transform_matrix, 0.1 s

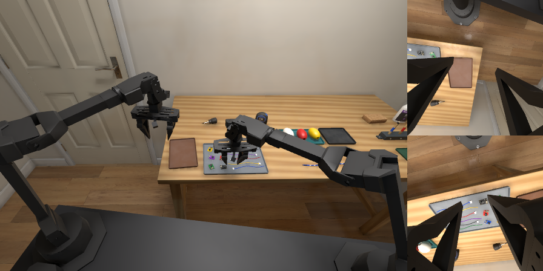R 372 -45 147, 9 1 -100, -16 99 0, 40. L 355 225 268, -6 2 -100, -1 100 2, 66. Camera -124 10 714, 74 9 -66, 12 -99 0
right matrix: -0.982 -0.163 0.092 0.372 -0.162 0.987 0.014 -0.045 -0.093 -0.001 -0.996 0.147; gripper: 0.040
left matrix: -0.998 -0.006 -0.057 0.355 -0.007 1.000 0.020 0.225 0.057 0.021 -0.998 0.268; gripper: 0.066

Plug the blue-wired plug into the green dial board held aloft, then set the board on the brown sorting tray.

right matrix: -0.953 -0.271 0.136 0.391 -0.268 0.963 0.041 -0.021 -0.142 0.003 -0.990 0.109; gripper: 0.030
left matrix: -0.998 -0.006 -0.056 0.355 -0.007 1.000 0.021 0.225 0.056 0.021 -0.998 0.268
